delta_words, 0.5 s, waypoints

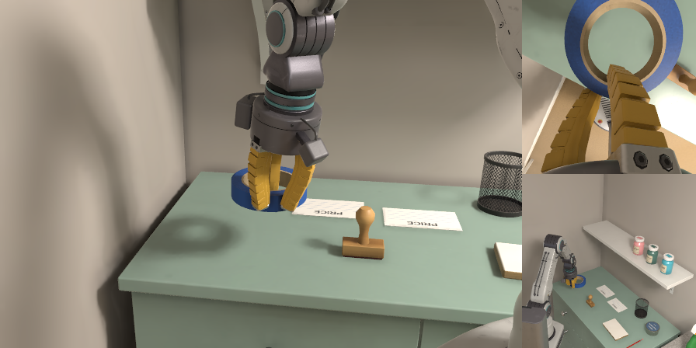R 19 296 703, -11 98 19, 80 -3 59, 20. Camera 401, 0 34 94, 100 0 0

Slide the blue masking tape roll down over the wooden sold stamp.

R right 129 down 3 near 14 cw 15 close 15
